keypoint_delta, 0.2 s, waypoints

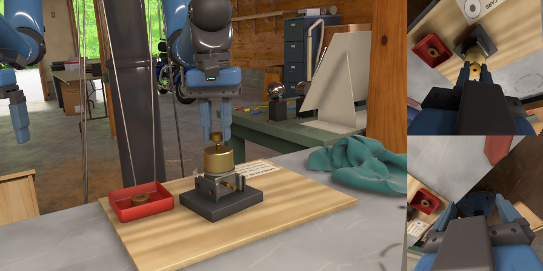R -397 153 646, 0 100 0, -99 0 11, 94. L 15 177 663, 0 100 0, 97 0 -25, 26. Base. Camera 334, -2 26 97, 100 6 0

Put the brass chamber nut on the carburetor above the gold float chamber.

R500500500 L500506500491501502509501497 B500500500
